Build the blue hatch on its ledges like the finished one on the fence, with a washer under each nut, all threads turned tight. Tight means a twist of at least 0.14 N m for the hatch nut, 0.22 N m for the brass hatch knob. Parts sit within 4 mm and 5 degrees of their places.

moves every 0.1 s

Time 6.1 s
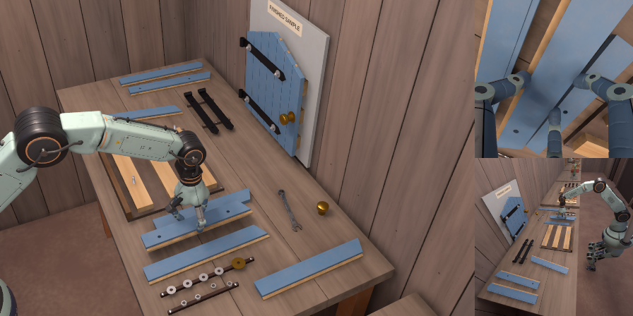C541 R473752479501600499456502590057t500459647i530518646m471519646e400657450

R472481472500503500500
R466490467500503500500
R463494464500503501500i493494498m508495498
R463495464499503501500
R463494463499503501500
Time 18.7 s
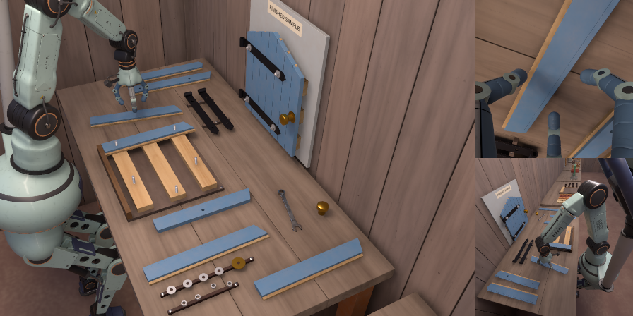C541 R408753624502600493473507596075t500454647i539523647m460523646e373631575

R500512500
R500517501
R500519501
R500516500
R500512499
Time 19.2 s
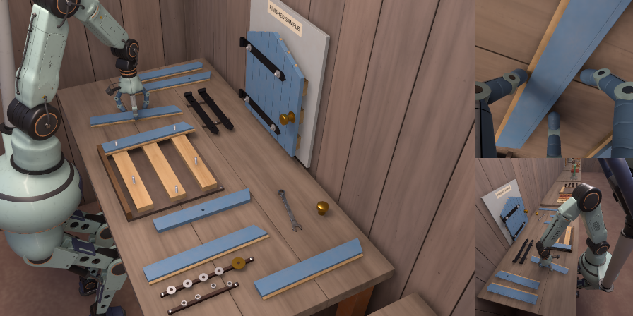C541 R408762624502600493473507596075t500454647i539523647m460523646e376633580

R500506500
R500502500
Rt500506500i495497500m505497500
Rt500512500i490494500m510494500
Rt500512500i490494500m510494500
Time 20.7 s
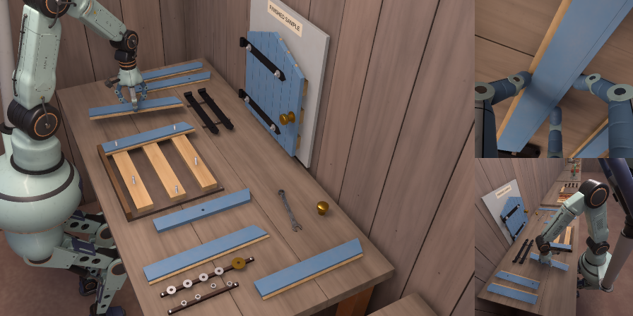C541 R410750621502600493472507596056t500460647i528519646m472519646e372630574

R515469467500497501500
R520478458499496500500
R523489454499496500500
R523496452499496500500
R523497451499495500500
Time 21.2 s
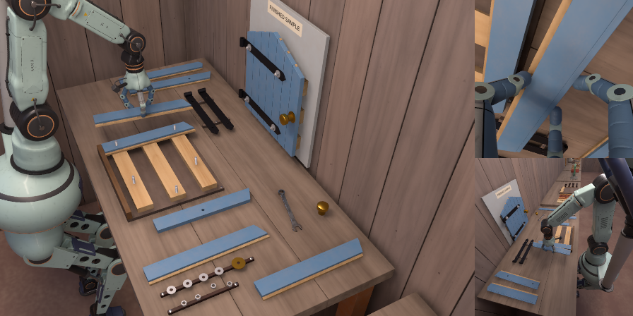C541 R421742597501600494465506594055t500460647i528519646m472519646e364627562

R523498450499495500500
R524498450499496499500
R524499452499496499500
R522502455499496499500
R518506462499496499500
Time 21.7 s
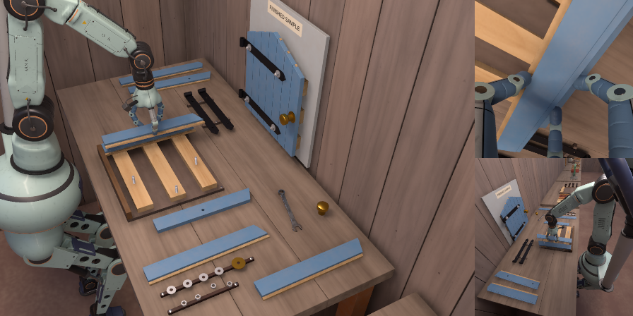C541 R433741572502600495458505590055t500460647i528519646m472519646e363627562

R510510478
R504512491
R501508498
R501503500499500500500
hold
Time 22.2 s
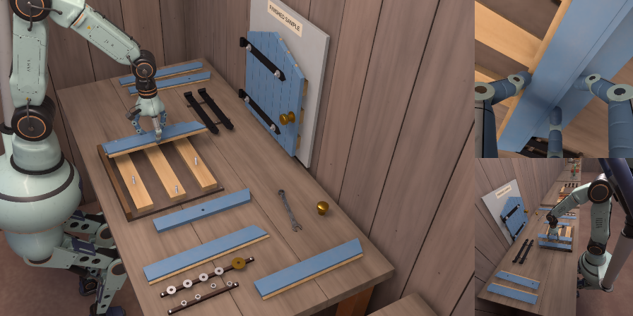C541 R435745568502600494456506590055t500460647i528519646m472519646e367628562

hold
R500501499501500500500
R500504499503500501500
R501508498504500502500
R502510498505500503500
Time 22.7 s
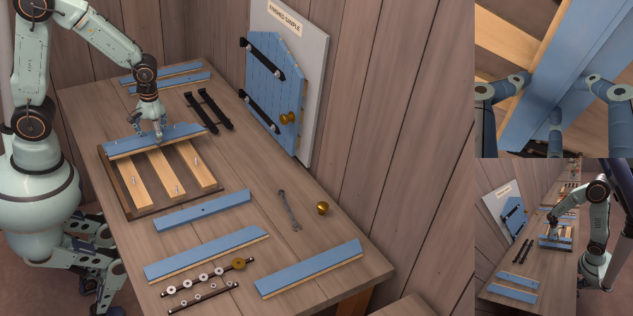C541 R435748568500600499456501590055t500460647i528519646m472519646e370628562

R501511499504500502500
R500512499
R500511499
R500509500
R500505500501500500500t500507499i499496500m501496500
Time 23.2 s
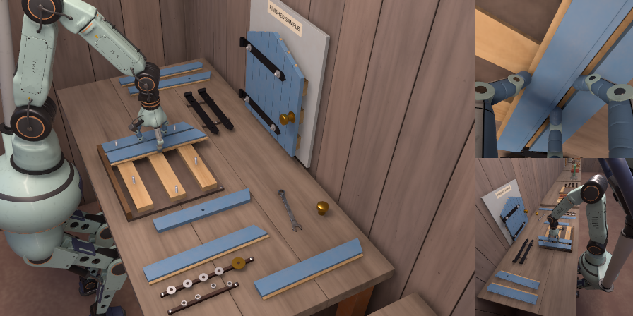C541 R436754568499600502456498590055t500460647i528519646m472519646e375630563

Rt500501500i506500501m494500501
R500499500500500500500t500497500i510503501m490502501
Rt500496500i510503501m490503501
Ri509503500m491502500
Ri507502500m496501500
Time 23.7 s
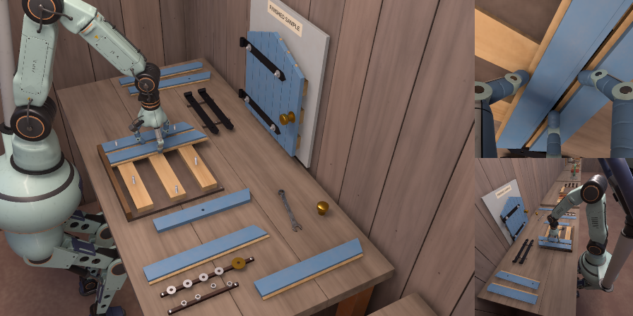C541 R436753568499600502456498590070t500456647i537521647m463522647e375630563

Rm499500500
Rm501500500
R500500500501500501500i502502500
R500499500503500502500i501502500
R500497499506500503500
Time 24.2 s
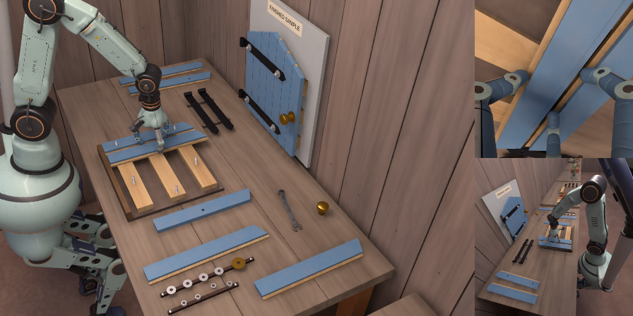C541 R436753568497600505456494590073t500456647i541522646m462521647e376630563

R500496499507500503500i500502500
R499497501506500503500i498501500
R498498503504500502500i498499500
R497499507502500501500i498499500
R495500509t500501500
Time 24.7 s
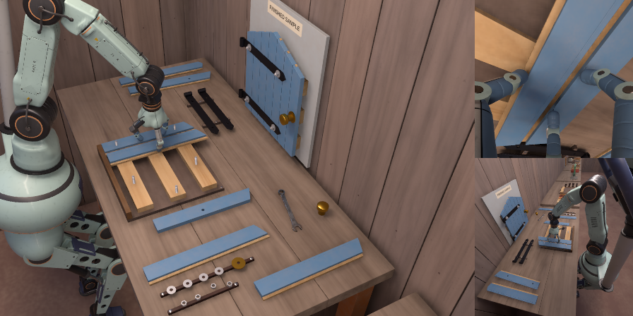C541 R434752570493599513457485589073t500455647i539523646m462522647e376630562

R495501509i499499500
R496500507
R497500504
Rt500502499
Rt500504499
R500500501
R500499500t500505500
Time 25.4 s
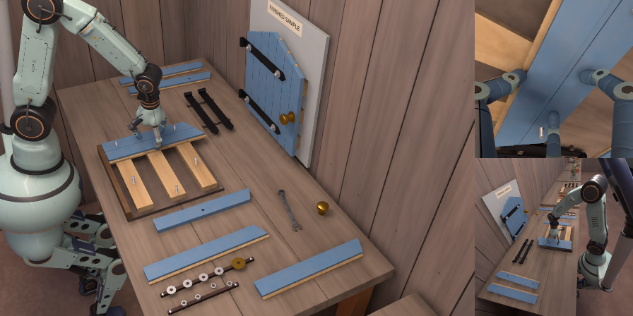C541 R433752572493599513457485589074t500453647i539522646m462522647e375630562

R501496497
R503490495t500506500
R502478495
R503469493t500497500i501501500m498501500
R509472480499500500500t500495500
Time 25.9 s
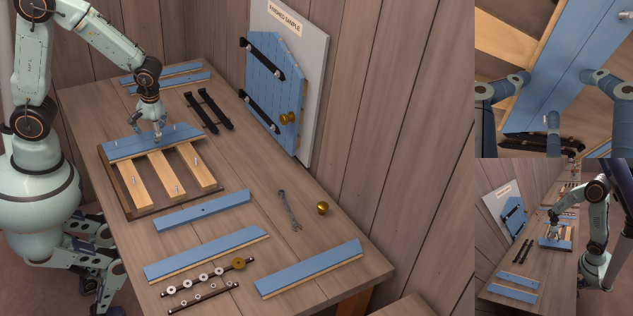C541 R434743570493599513457485589070t500459647i539522646m462522647e370628562

R516483464498500500500
R521494454498500499500m499501500
R522501451497499499500
R522503450497499499500
R522504450497500498500
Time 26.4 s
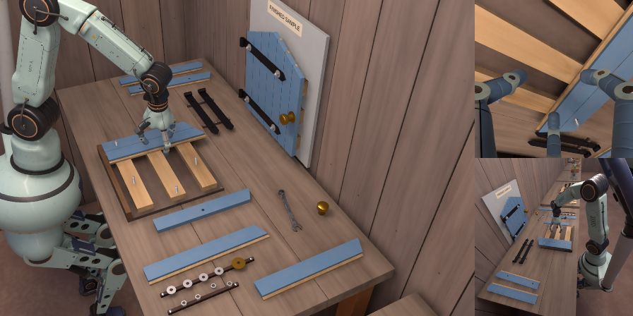C541 R444739549494599510456488589075t500454647i539523646m460523647e378630558

R522505449496500498500
R522504450496500498500
R522504450496500498500
R522504449496500498500
R522504450497500498500
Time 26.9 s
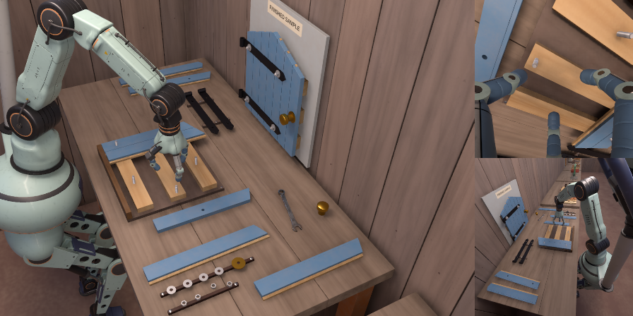C541 R457741518498600505456495589075t500454647i539523646m460523647e391636548

R522504451497500498500
R523504450496500499500
R523505451496500499500
R522506450497499498500
R522507450497499498500
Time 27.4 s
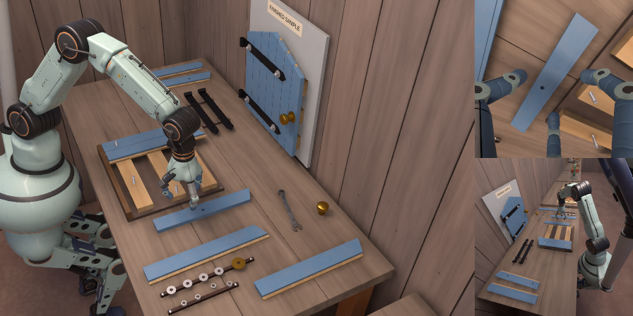C541 R470743490500600500455500589075t500454647i539523646m460523647e404646534

R522510451496500498500
R522512453496500498500
R520513456497500498500
R517514462498500498500
R510514477
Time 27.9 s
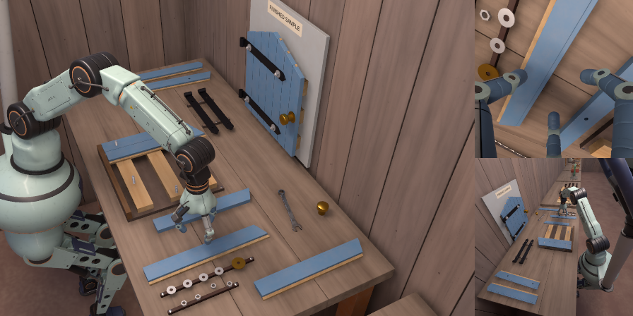C541 R481749465502600495455505589075t500454647i539523646m460523647e414662519

R504513492
R501508499
hold
R501500500499500500500
hold
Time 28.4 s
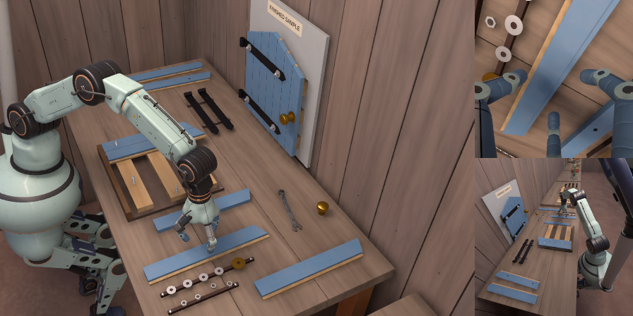C541 R482753463503600495455506589075t500454647i539523646m460523647e415665517

hold
R499506500
R499513501
R500517501
R500519500
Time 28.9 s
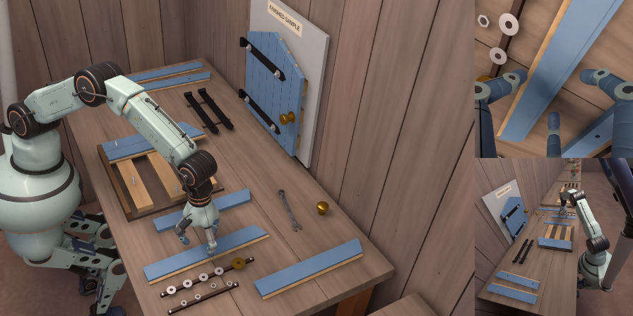C541 R482757463503600494455506589075t500454647i539523646m460523647e416666517

R500517500
R500512500
hold
R500502500
hold
Rt500512500i490494500m510494500
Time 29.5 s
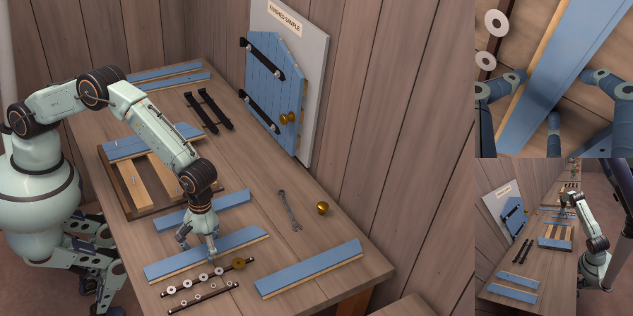C541 R482763463503600494455506589075t500454647i539523646m460523646e417668516

hold
Rt500512500i490494500m510494500
Rt500502500i500499500m500499500
R500501500500500500500t500505499i497496499m503496499
Rt500509497i493493497m507493497
R500499500t500510497
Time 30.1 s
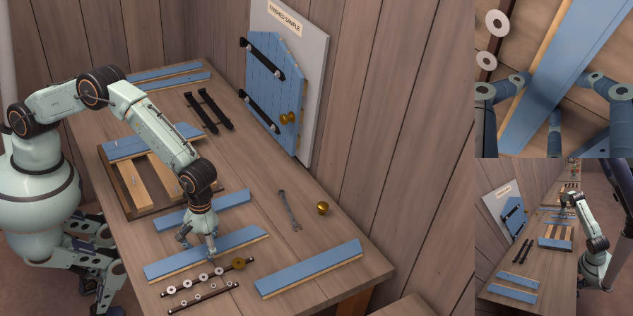C541 R482763463503600494455507589061t500460647i532520647m468520647e417668516

R500494500t500511497i492492497m508492497
R500486500m506493499
R500478500i492494498m507494498
R497473508
R491471522
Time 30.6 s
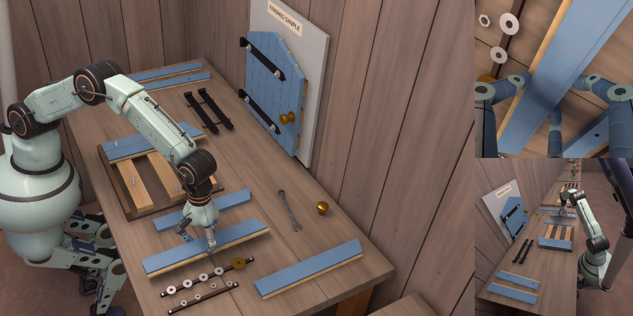C541 R482754464503600494455507589056t500460647i527519645m471520646e415664518

R486472536
R482479544
R480485548
R480489550
R480492551
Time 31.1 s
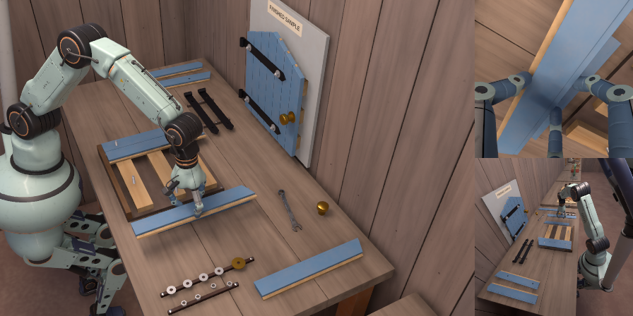C541 R473744486503600494455507589055t500460647i526520645m472519645e403646535

R480495551
R480497551
R479497551501501500500
R479498551i496493499
R480498550
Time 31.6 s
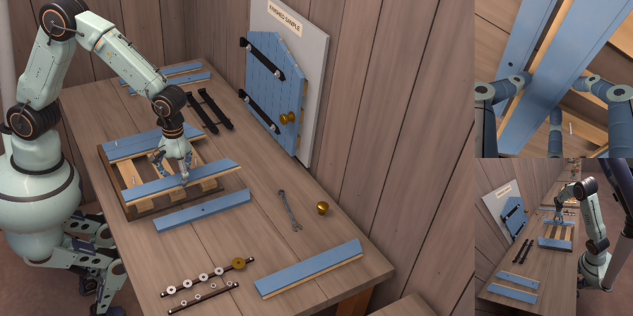C541 R461742514504600494456507589055t500460647i526520645m472519645e390635551

R480498550
R480497551
R480497552
R480498551
R481500548
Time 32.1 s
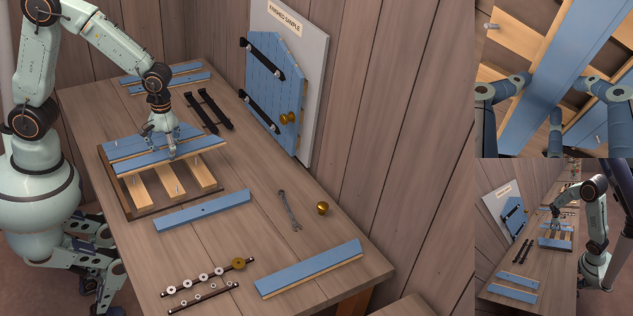C541 R448741545504600493456508589055t500460647i526520646m472519645e376629560

R482503544501501501500
R487507533
R495511516
R500511505i497492498
hold
